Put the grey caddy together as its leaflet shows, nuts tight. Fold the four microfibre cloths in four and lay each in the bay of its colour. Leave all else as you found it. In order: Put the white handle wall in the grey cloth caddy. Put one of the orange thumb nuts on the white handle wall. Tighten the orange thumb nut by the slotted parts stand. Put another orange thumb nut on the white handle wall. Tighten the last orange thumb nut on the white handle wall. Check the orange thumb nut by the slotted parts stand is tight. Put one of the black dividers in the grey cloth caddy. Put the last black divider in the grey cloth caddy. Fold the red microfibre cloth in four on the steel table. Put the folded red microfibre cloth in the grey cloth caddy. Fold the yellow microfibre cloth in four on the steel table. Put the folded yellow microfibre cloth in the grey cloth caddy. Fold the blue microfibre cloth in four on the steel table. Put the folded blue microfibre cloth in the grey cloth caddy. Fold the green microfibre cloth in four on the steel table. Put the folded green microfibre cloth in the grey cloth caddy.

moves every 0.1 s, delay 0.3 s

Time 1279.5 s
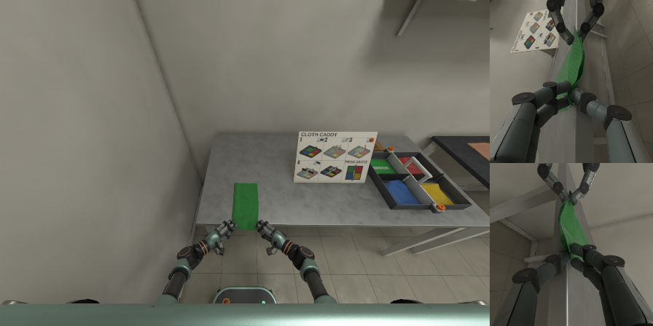C549 R516700322427522565499405531000t500489647i512506647m488507648e559633226 L485700322574521564500595469000t500507644i512492645m488493646e442633227 E500549

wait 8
R500491502498500501500 L500492499497500500500
R500483503495501501500 L500483499493500500500
R501475504492501500500t500521490 L501474498491500500500
R501472503490500500500t500519491i500488494m500486493 L501470498490499500500
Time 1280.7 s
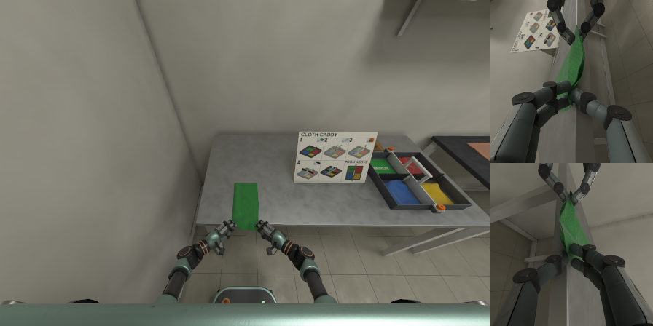C549 R516700322427522564500405532000t500490647i512505647m488506648e559633225 L485699322574522564500595468000t500507644i512492645m488493646e442633226 E500549

R502470502489500500500t500514494i500492496m500490495 L501467499489499500500
R502470502489501501500t500512495i500493497m500491496 L501468499489499500500
R501470502489501501500 L501468500489500499500
R500471502489500501500 L501469501489500499500
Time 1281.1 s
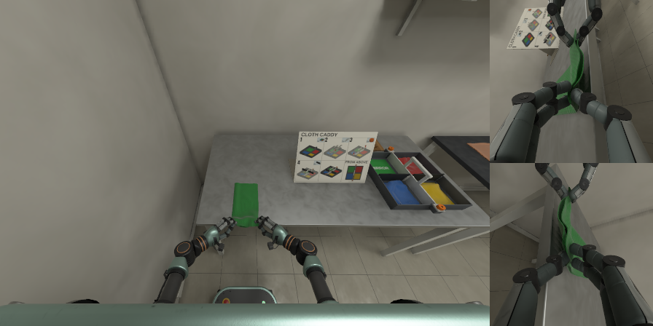C549 R516691323427529562500410543000t500490647i512505647m488507648e559632220 L486690321573530561499590457000t500507644i512492645m488493646e442632218 E500549

R500469502489500501500 L500468503489500500500
R500470502489500501500 L500469504489500500500
R500471502489500500500 L500469504489500499500
R500470503489500500500 L500469504489500499500
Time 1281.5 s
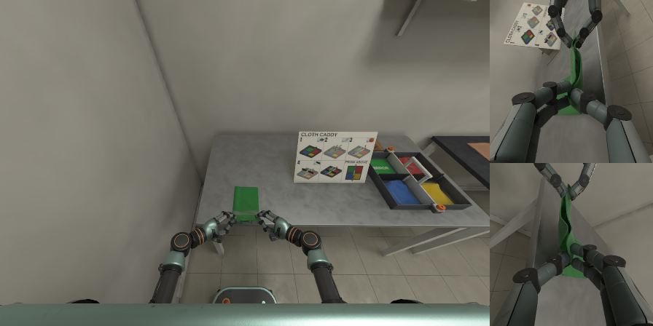C549 R517677324427539556501418558000t500490647i512506647m488507648e559631215 L486676322573540555500581442000t500507644i512492645m488493646e444631213 E500549

R500469503489500500500 L500468504489500500500
R500471502489500501500 L500469505489500500500
R500470503489500501500 L500468505489500500500
R500471502490500500500 L500470504489500500500
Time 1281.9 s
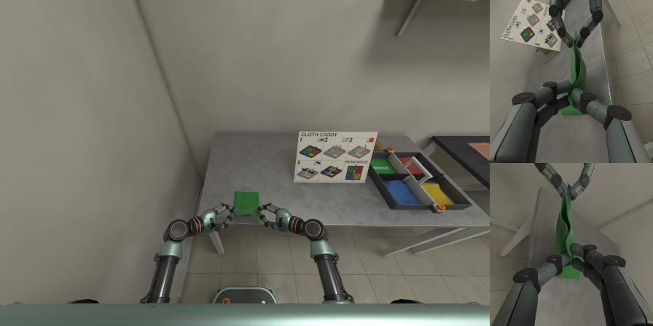C549 R517666325427548549501429570000t500490647i512506647m488507648e559631217 L486664323573548549500571430000t500507644i512492645m488493646e444631216 E500549

R500475502491500500500 L500474503491500500500
R500482500493500500500 L500481502493500500500
R500489500 L500489501
R500495499499499500500 L500495499
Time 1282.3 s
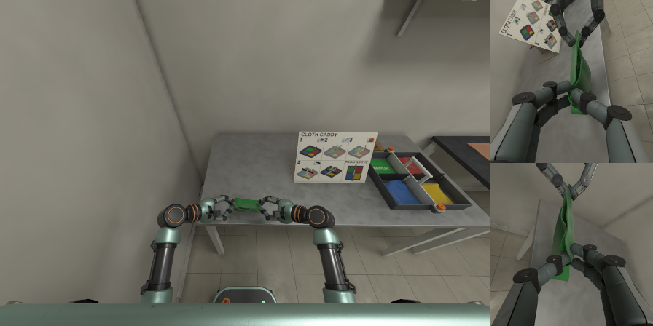C549 R517656326427554543501438579000t500490647i512506647m488507648e559632221 L486653325573554542500561421000t500507644i512492645m488493646e445632221 E500549

hold
hold
hold
hold
